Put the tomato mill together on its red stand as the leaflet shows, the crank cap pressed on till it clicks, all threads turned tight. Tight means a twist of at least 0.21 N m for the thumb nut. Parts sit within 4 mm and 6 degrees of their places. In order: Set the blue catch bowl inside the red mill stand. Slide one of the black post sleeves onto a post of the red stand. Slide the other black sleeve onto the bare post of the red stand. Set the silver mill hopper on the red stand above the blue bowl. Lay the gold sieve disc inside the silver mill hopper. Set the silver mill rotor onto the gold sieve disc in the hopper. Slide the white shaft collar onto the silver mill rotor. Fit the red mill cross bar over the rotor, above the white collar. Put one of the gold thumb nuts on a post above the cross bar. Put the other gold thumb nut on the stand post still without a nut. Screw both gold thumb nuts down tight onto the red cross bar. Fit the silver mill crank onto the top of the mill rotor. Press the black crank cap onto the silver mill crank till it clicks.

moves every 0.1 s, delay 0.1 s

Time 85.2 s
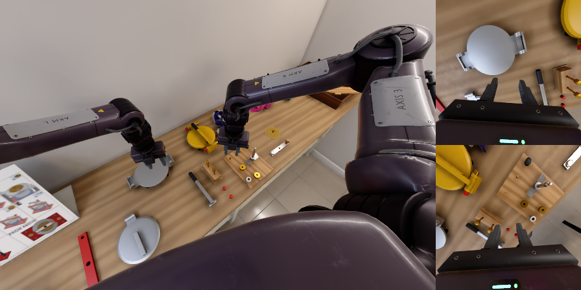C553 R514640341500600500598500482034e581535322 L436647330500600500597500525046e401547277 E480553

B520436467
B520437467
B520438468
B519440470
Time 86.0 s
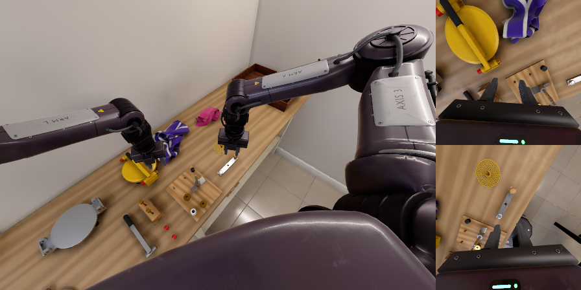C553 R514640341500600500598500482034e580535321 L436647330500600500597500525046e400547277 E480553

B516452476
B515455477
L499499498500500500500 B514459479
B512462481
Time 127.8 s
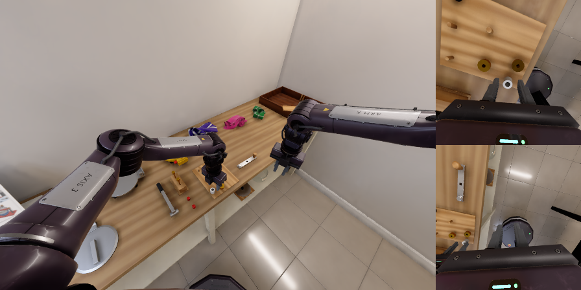C545 R564637344500600500582500443024e599537285 L495673349500600500579500438040e442568310 E504545

hold
hold
hold
L494502494
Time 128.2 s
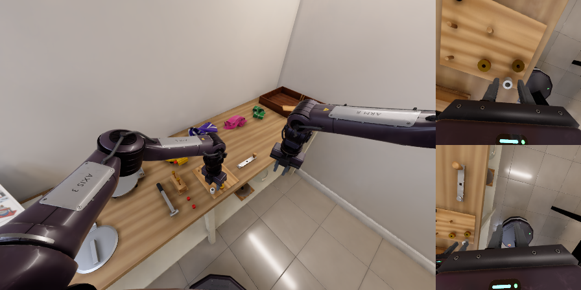C545 R564637344500600500582500443024e599537285 L495673349500600500579500439040e442569310 E504545

L491505490500501499500
L493512492
L496516496
L499515498
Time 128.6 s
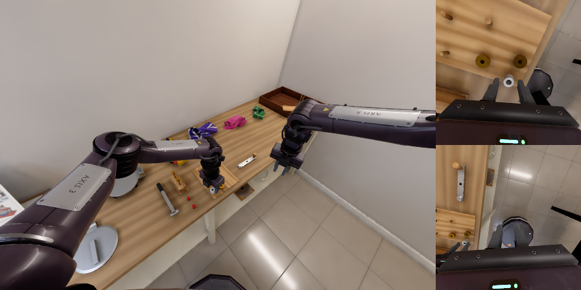C545 R565637344500600500582500443024e599537285 L493679346500600500579500438040e439571310 E504545

L500510499
hold
L499500499
hold
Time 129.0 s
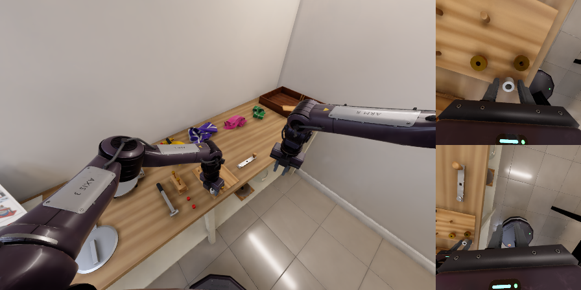C545 R564637344500600500582500443024e599537285 L493681346500600500579500438040e440573309 E504545

hold
L499499499500500500460
hold
hold
hold
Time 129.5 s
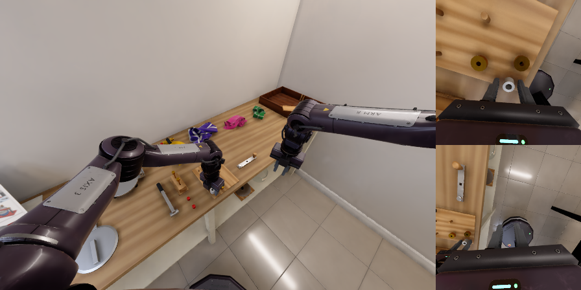C545 R564637344500600500582500443024e599537285 L493681346500600500579500438040e440573309 E504545

hold
hold
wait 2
L498498498
L495490498500499500500
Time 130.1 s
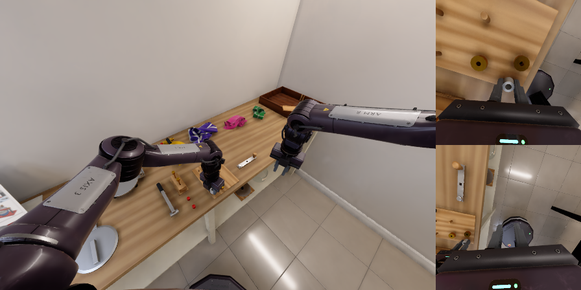C545 R564637344500600500582500443024e599537285 L493681346500600500579500438023e440573309 E504545

L489481499500497500500
L480472498499495499500
L471467498499493498500
L464464498499492498500
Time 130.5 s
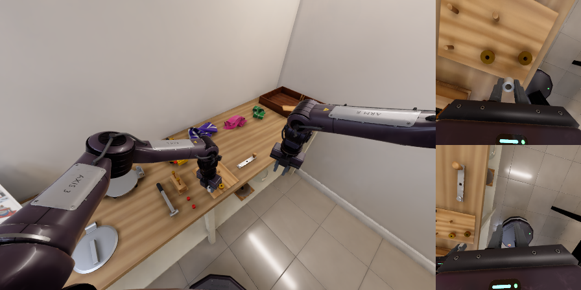C545 R564637344500600500582500443024e599537285 L486672346501600500582499443023e428566309 E504545

L462464497498492498500
L460466497498491498500
L458469497498490498500e465483488
L457472498499489498500e466483485
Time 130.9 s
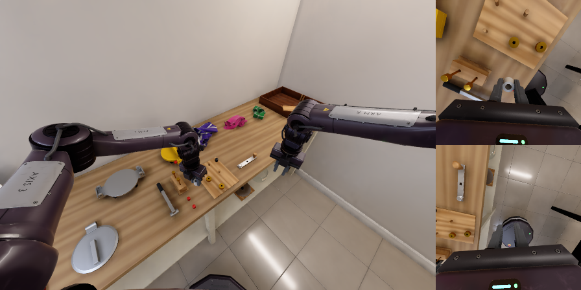C545 R565637344500600500582500443024e600537285 L470657346505600498589495454023e410558304 E504545

L455475498499489498500e466488480
L454477498499489498500e468491480
L453478497499489498500
L453477498499489497500e474487477
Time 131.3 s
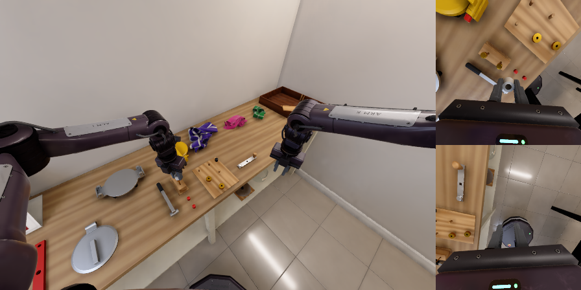C545 R565637344500600500582500443024e600537285 L450646345509600498595491470023e394553294 E504545

L454478498499489497500e477486477
L458480498500489498500e481490479
L464483497499491499500
L473486499500493499500
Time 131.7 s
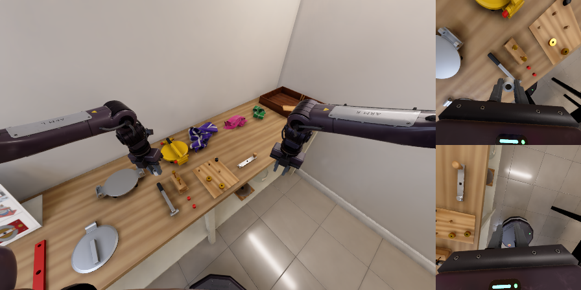C545 R565637344500600500582500443024e600537285 L431637345513599499598487487023e384549283 E504545

L483491499500496499500
L493495499500498500500
L499498499
hold
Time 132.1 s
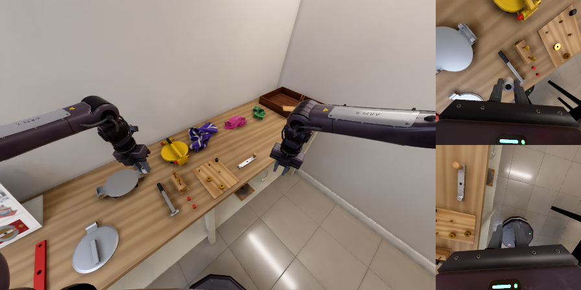C545 R565637344500600500582500443024e600537285 L424634345514599499599486492023e383549281 E504545

L501499499500500500500
hold
B500500501
B499503506
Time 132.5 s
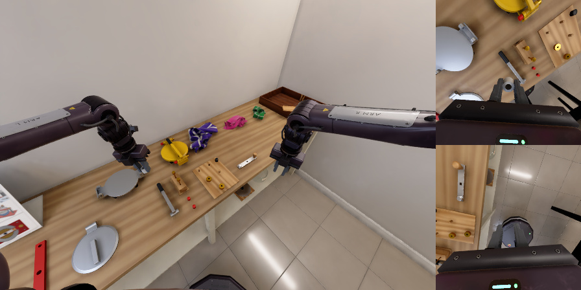C545 R565637344500600500582500443024e600537285 L424634345514599499599486492023e382549281 E504545

B497508517
B495513529
B492518541
B490523551
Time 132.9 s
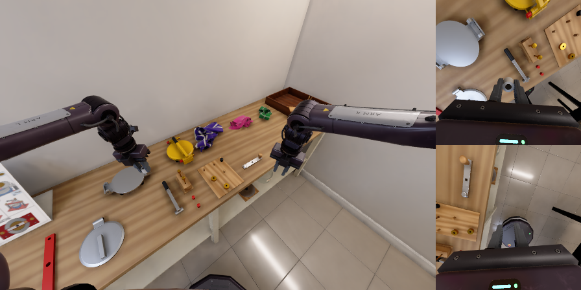C545 R564638344499600500582500443024e595537286 L423634345513599499599486492023e378549278 E504545

B489526559
B487529566
B486531571
B485532575
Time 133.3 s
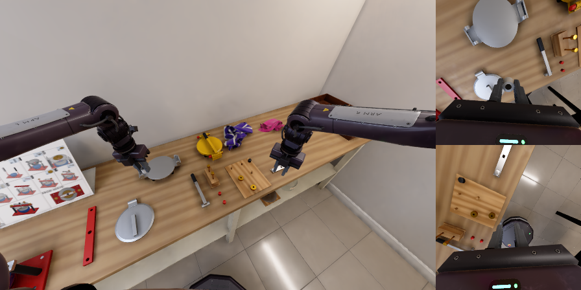C545 R565637344500600500582500443024e596537287 L424634345514599499599486492023e378549276 E504545

B485533576
B485533575
B486531572
B487529568
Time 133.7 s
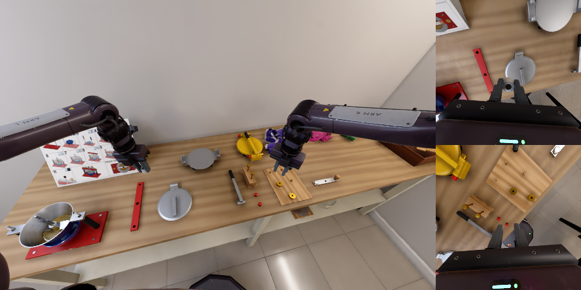C545 R565637344500600500582500443024e597537287 L424634345514599499599486492023e379549276 E504545

B488526561
B490523552
B492519542
B494514532
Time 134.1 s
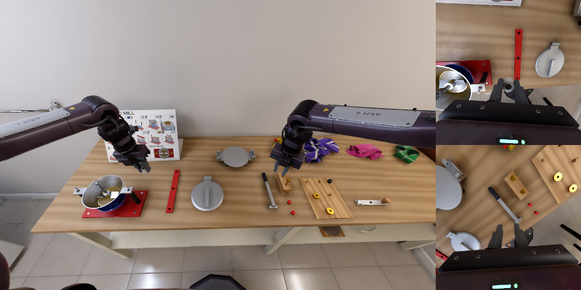C545 R565637344500600500582500443024e599537286 L425634345514599499599486492023e382549279 E504545

B497509521
B499504509
hold
hold
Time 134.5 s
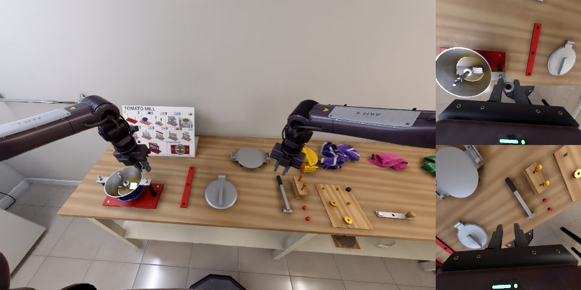C545 R566637345500600500582500443024e601537285 L425634346514599499599486492023e384549281 E504545

hold
hold
hold
L499499498
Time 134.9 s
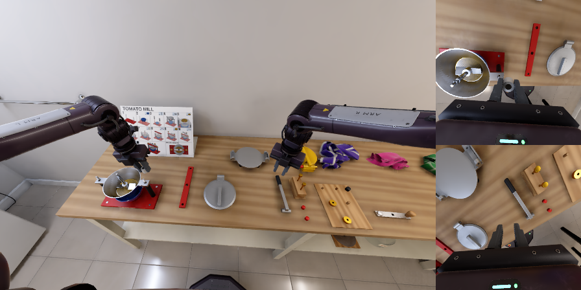C545 R564637344500600500582500443024e599537285 L424634345514599499599486492023e382549281 E504545

hold
hold
hold
L490499498
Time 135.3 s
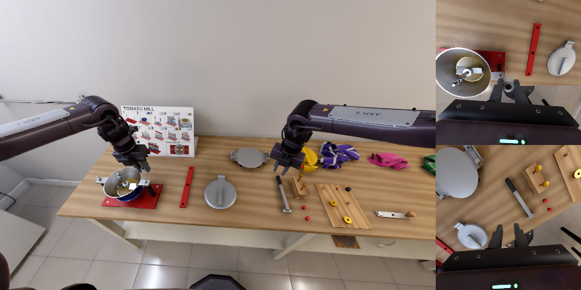C545 R565637344500600500582500443024e600537285 L424634345514599499599486492023e383549281 E504545

L477498497e497496495
L464498496e494493490
L455498496
L454498496500499500500
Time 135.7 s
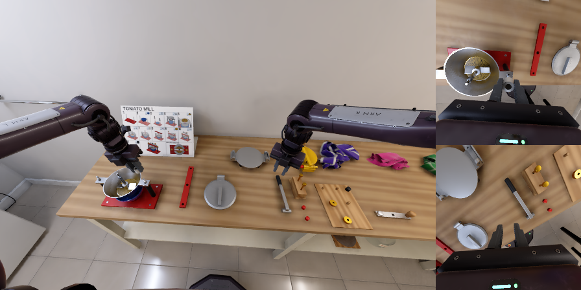C545 R565637344500600500582500443024e600537285 L412633345514599499599486492023e379547275 E504545

L458498497
L468498497
L480498498
L492498498
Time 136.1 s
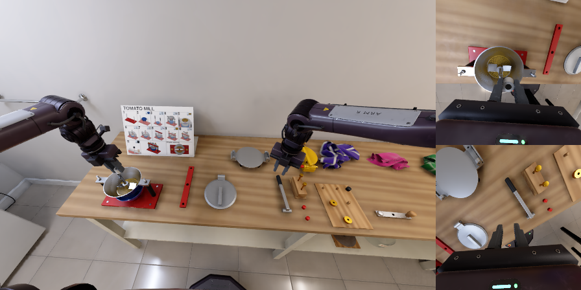C545 R565637344500600500582500443024e600537285 L395633344515599499599485493023e378547272 E504545

hold
L501499498
hold
hold
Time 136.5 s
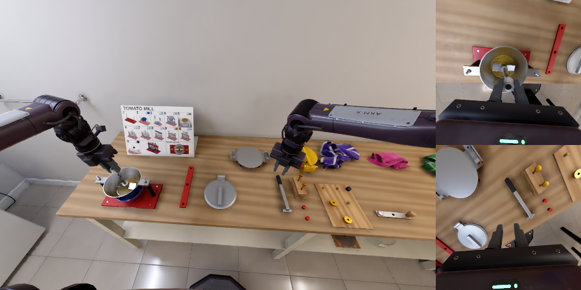C545 R565637344500600500582500443024e600537285 L394633344514599499599486493023e377548272 E504545

hold
L502499498
L504499498
hold
hold
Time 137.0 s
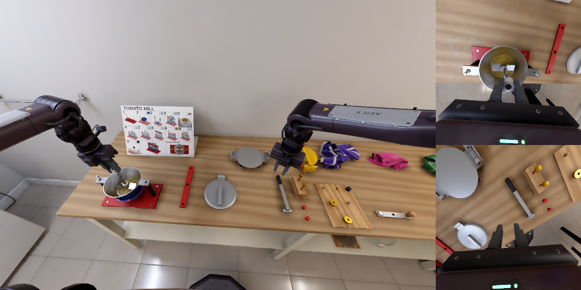C545 R565637344500600500582500443024e600537285 L394633344514599499599486493023e377548272 E504545

hold
L499500499
L498501499
L499500499
hold
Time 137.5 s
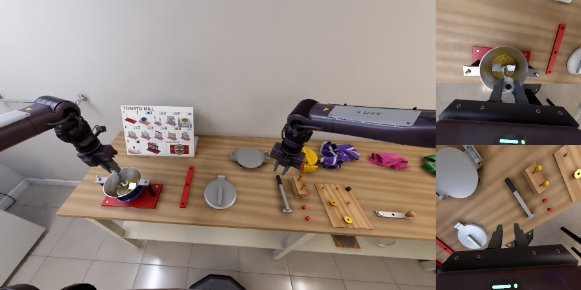C545 R565637344500600500582500443024e600537285 L394634344514599499599486493023e377548272 E504545

hold
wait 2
L501500498
L501501498
L501503498
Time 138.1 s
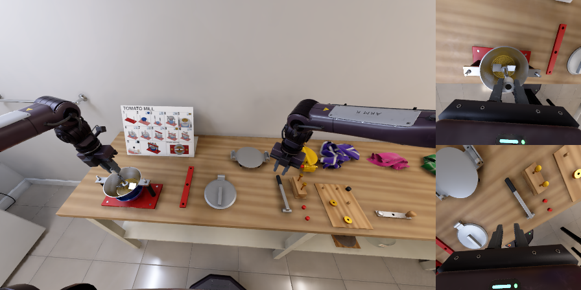C545 R565637344500600500582500443024e600537285 L394634344514599499599486493023e377548272 E504545

L501504499
L501504499
L501504499
L501505498
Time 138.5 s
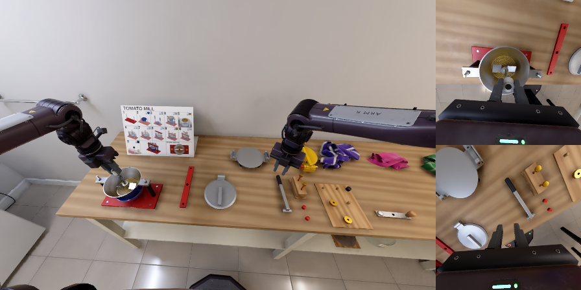C545 R565637344500600500582500443024e600537285 L394636344514599499599486493023e378548273 E504545

L501505498
L501504498
L501504499
L501504499
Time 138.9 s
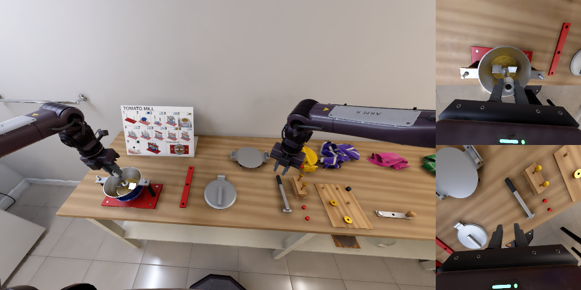C545 R565637344500600500582500443024e600537285 L394639344514599499599486493023e378549273 E504545

L500504499
L500505498
L500505498
L501504499
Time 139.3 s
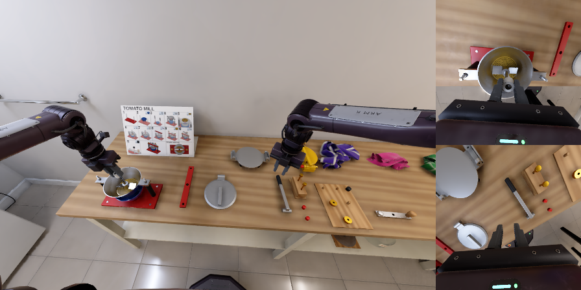C545 R565637344500600500582500443024e600537285 L393641344514599499599486493023e378550273 E504545

L501503499
hold
L501500498
hold
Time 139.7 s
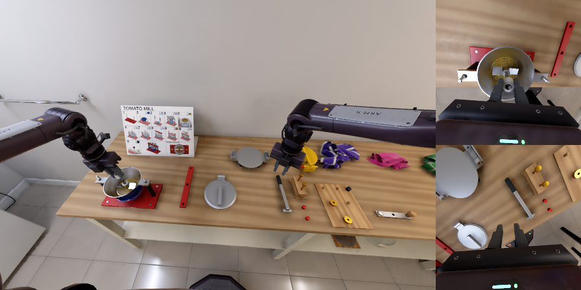C545 R565637344500600500582500443024e600537285 L393643344514599499599486493023e378550274 E504545

hold
L501501499500500504500
L502504499500500508500
L503510498501500510500
L503516498501500509500
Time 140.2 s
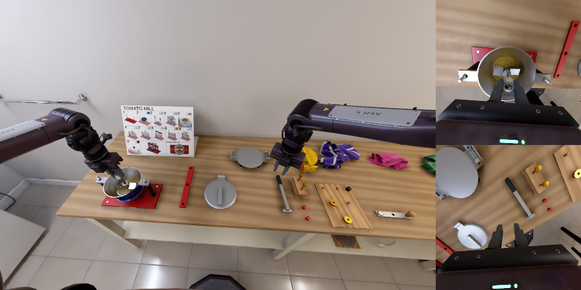C545 R565637344500600500582500443024e600537285 L394644344507600499600493493023e379550275 E504545

L501521499501500505500
L501523499e507503511
L500518499e506502509
L500510499e505502507
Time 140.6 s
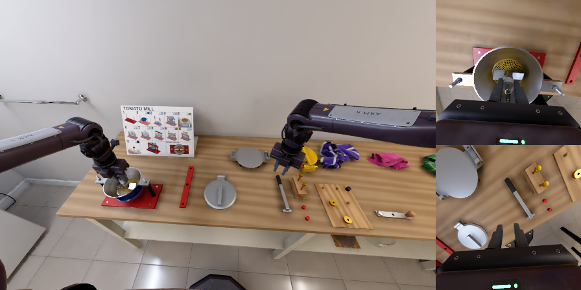C545 R565637344500600500582500443024e600537285 L394655344500600500600500493023e380553278 E504545

L501503498e503503504
hold
hold
hold
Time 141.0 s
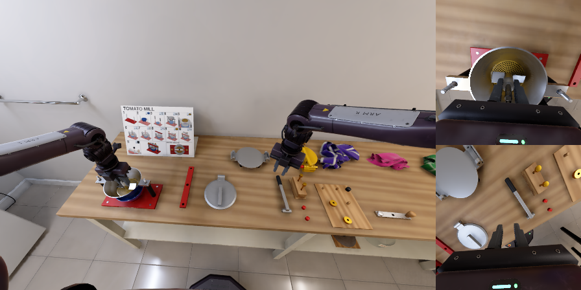C545 R565637344500600500582500443024e600537285 L394656344500600500600500493023e380553278 E504545

L501499499500500500519
hold
hold
hold
hold
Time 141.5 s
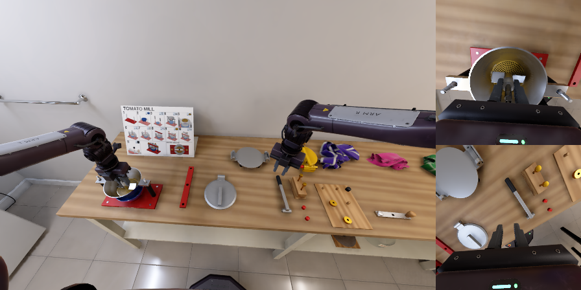C545 R565637344500600500582500443024e600537285 L394656344500600500600500493028e381553278 E504545

hold
L501497499
L501488499
L501477498
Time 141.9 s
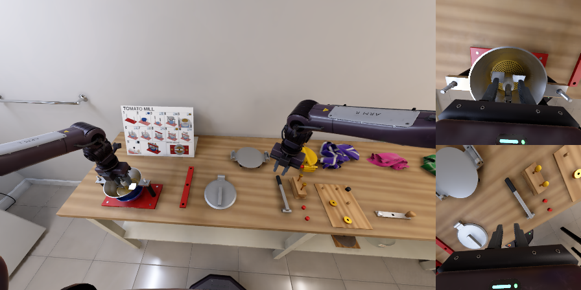C545 R565637344500600500582500443024e600537285 L394656344500600500600500493042e380552278 E504545

L501466498
L501459498
L500457499
L503459499
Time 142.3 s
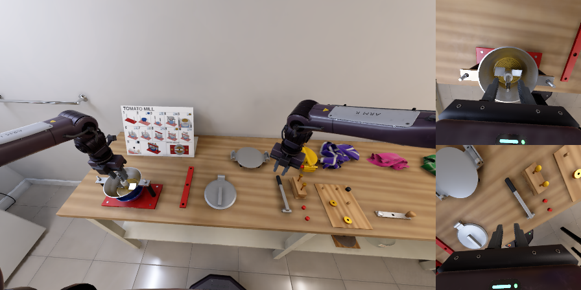C545 R565637344500600500582500443024e600537285 L394640344500600501600500493042e378548274 E504545

L516468502e507485509
L532479505e512482516
L544489508
L551497509e521488527
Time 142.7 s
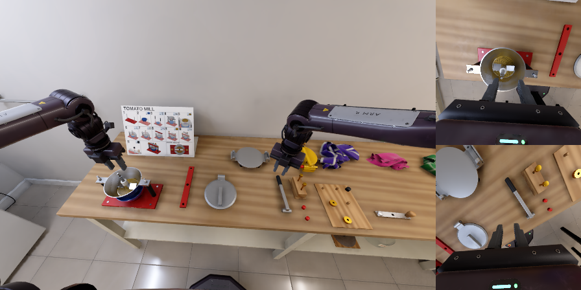C545 R565637345500600500582500443024e600537286 L403629346500600501600500493042e382542278 E504545

L551505508e524491529
L550509508
L546518507500500500500
L542527507
